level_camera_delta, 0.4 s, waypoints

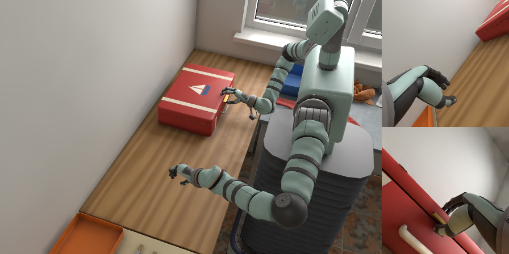R 213 1079 1429, -82 48 30, -46 -87 16, 36, tips 13 16 104, 18 64 106, 4 64 105. L 2 1028 867, -31 92 23, 74 38 -56, 25, tips 12 -20 104, 18 -59 105, 3 -58 105. Base. Camera 1171, 3 67 75, 100 -4 0

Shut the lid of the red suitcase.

R500506500500500500498t501501500i500498499m500498500 L500500500t500500500i500500500m500500500 B500500500
